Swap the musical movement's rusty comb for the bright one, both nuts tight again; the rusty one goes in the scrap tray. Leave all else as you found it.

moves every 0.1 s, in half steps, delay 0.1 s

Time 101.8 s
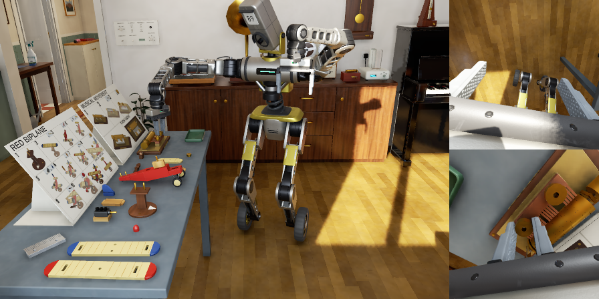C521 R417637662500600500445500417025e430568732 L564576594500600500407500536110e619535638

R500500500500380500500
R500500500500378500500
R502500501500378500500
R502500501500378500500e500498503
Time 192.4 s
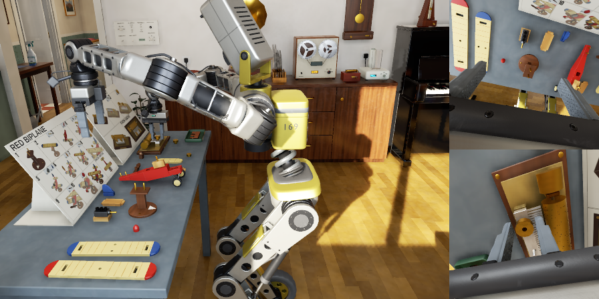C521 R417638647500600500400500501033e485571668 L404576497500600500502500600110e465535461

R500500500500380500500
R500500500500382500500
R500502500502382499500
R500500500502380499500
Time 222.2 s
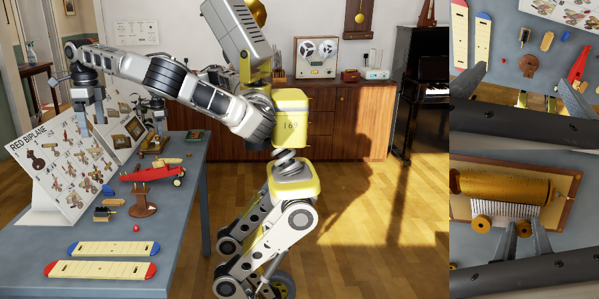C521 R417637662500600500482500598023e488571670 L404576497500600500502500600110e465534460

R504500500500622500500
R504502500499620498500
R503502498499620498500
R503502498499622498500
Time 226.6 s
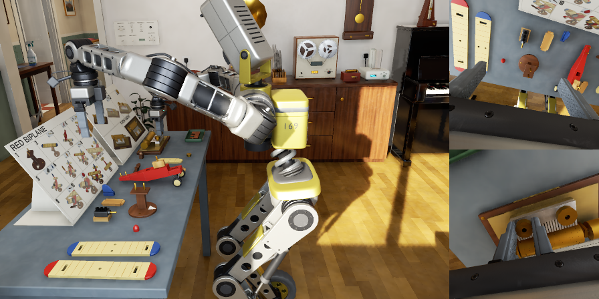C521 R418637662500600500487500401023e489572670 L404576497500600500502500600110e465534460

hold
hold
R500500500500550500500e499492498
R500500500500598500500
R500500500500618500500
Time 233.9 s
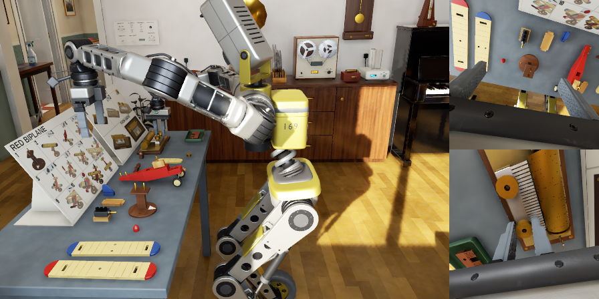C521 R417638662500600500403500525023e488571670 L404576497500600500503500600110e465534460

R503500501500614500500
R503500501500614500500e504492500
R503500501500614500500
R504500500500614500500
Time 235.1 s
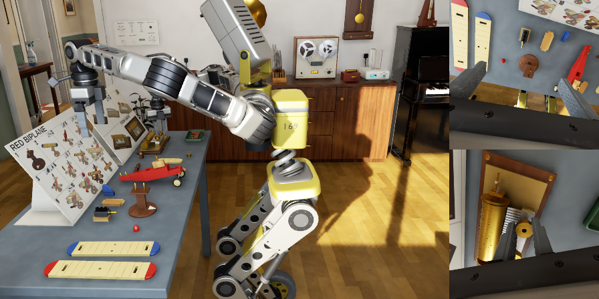C521 R417638662500600500594500535023e488570670 L404576497500600500503500600110e465534460

R502500496498616501500
R502500496498616501500
R501500497497616499500
R503500501499610498500
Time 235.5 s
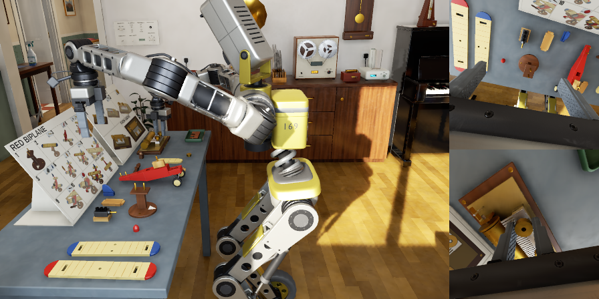C521 R418638662499600500594501465025e488569670 L404576497500600500502500600110e465534460

R502500499499572498500
R502500499500528500500
hold
hold
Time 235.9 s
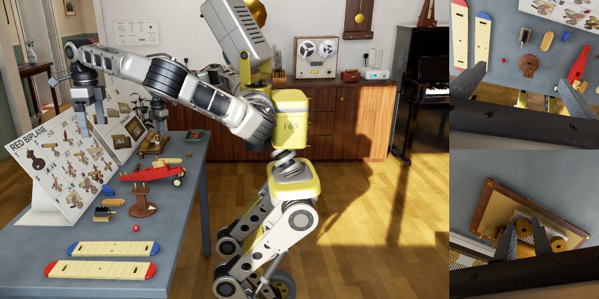C521 R418638662500600500563500423023e488570670 L404576497500600500502500600110e465534460

R502500499500530500500
R502500499500554500500
R502500499500544500500
hold
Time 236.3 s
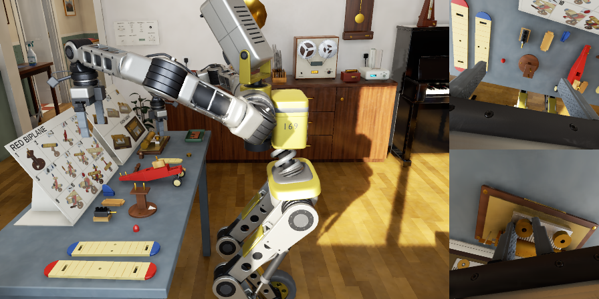C521 R418638662499600500545501411024e488570670 L404576497500600500502500600110e465534460

hold
hold
R502500499499504498520
hold
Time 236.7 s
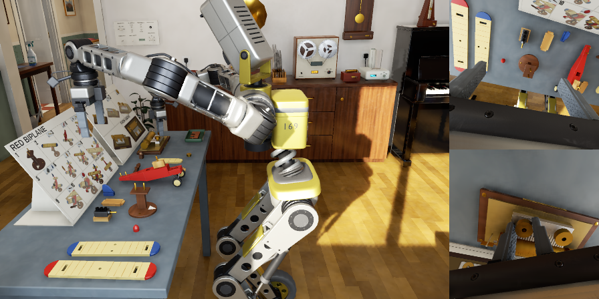C521 R418638662500600500542501409027e488570670 L404576497500600500503500600110e465534460

hold
hold
R500488500500492500500
R500468500500478500500
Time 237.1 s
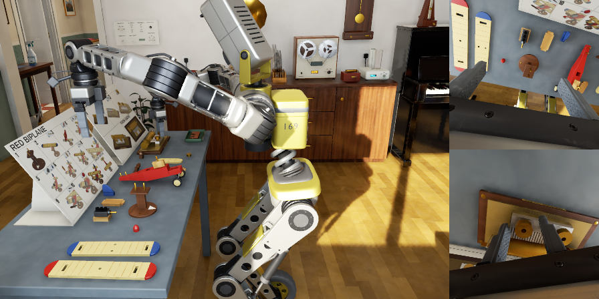C521 R418638662500600500541500409044e488570670 L404576497500600500502500600110e465534460

R502442499501468502500
R509416499500464500500
R528408499500464500500e528476511
R548418498500466500500e548478517
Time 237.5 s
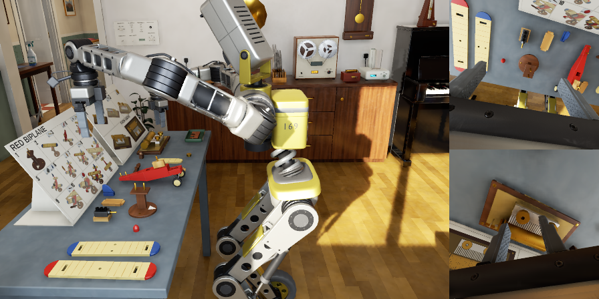C521 R419624662500600500561500421044e490567671 L404576497500600500502500600110e465534460

R558442499500466500500e552496519
R553470498499464498500e547504515
R537492498499472498500e530506510
R515498498
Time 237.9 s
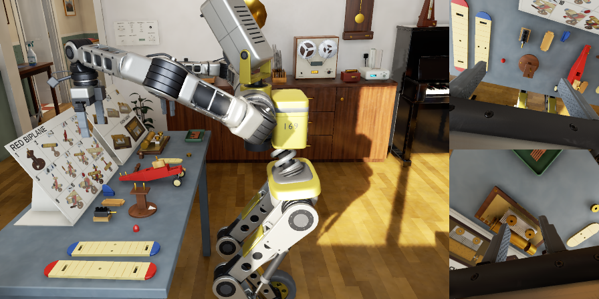C521 R431613662499600500580500439044e501565674 L404576497500600500502500600110e465534460

R504500500
hold
hold
hold
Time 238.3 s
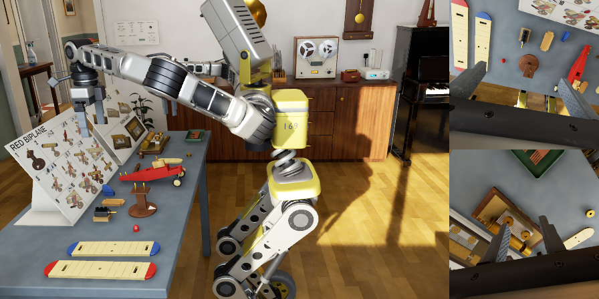C521 R432613661500600500581500442044e502565675 L404576497500600500502500600110e465534460

hold
hold
hold
hold
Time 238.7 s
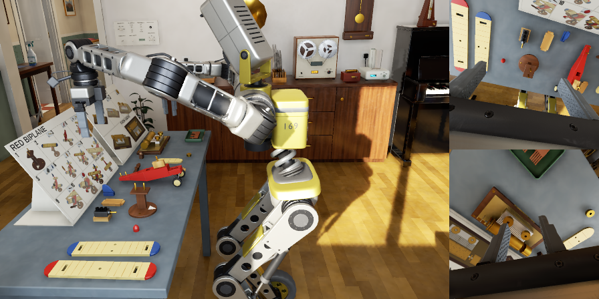C521 R432613661500600500581500441044e502565675 L404576497500600500502500600110e465534460

done
